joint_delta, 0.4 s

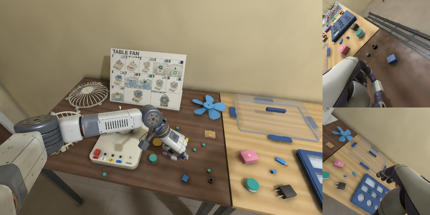R joints 96 116 -50 128 -72 91 -164, 280 -451 424, 0 0 -100, 100 0 0, 96, tips 15 -12 123, 21 106 124, 4 106 125, -13 107 122, -28 104 102. L joints 61 32 -83 94 92 -56 -50, 466 18 37, 1 0 -100, 19 98 0, 10, tips 18 -29 107, 18 -63 109, 6 -45 63, -10 -41 57, -22 -41 52. Torso joints 682. Base. Head 10 44. Camera 131 14 638, 71 13 -69, 17 -98 0

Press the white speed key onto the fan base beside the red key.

R500500501500500501500500 L469667514669313595851490t500491496i502511494m500500500r500500500l500499499
